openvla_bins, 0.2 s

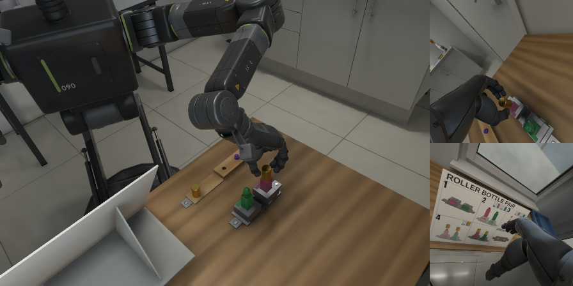R -377 30 539, 9 72 69, 35 62 -70, 96, tips 15 -12 123, 21 106 124, 4 106 125, -13 107 122, -28 104 102. L 117 59 712, 9 72 68, -93 31 -21, 28, tips 15 -25 124, 24 -68 125, 6 -68 125, -10 -40 66, -21 -39 60. Base. Camera 641, -9 -72 -69

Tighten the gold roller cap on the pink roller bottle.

128 128 128 128 128 128 255 128 128 128 128 128 128 128 128 128 128 128 128 128 128 128 127 128 128 128 129 129 59 128 124 128 128 132 128 128 131 128 128 128 128 128 128 128 128 128 128
